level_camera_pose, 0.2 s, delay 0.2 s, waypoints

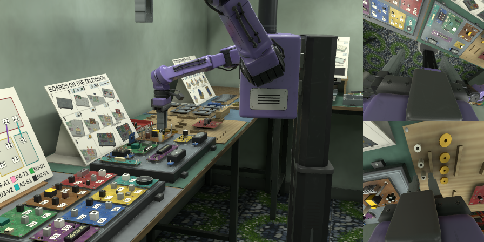R -79 425 1883, 0 100 0, 33 0 95, 26. L -106 -12 1342, 0 100 0, 13 0 99, 94. Base. Camera 1275, 0 21 98, 100 -1 0
R480606721500600500533500595026 L473497585500600500513500599094 B500500500

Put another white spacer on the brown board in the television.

R480609721500600500534500594000 L474497585
